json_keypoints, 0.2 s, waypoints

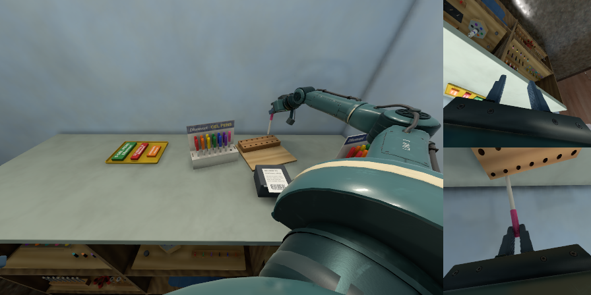R 487 -731 199, 73 -30 -61, 38 93 -1, 12. L 467 244 138, 42 -7 -90, 17 99 0, 46. Base. Head -40 36. Camera 97 -56 494, 62 -52 -58, -64 -77 0
{"right": {"points": [399.1, -695.1, 272.5, 480.8, -745.7, 198.9, 492.7, -716.4, 198.8]}, "left": {"points": [416.3, 252.5, 247.0, 472.4, 276.2, 138.5, 461.1, 211.6, 138.4]}, "base": [0.0, 0.0, 0.000], "head": [-0.698, 0.621]}

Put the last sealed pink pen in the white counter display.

{"right": {"points": [378.5, -642.4, 308.3, 461.1, -691.5, 234.9, 472.1, -664.3, 235.0]}, "left": {"points": [416.6, 251.9, 247.2, 472.7, 275.6, 138.7, 461.3, 211.0, 138.5]}, "base": [0.2, -0.4, 0.000]}
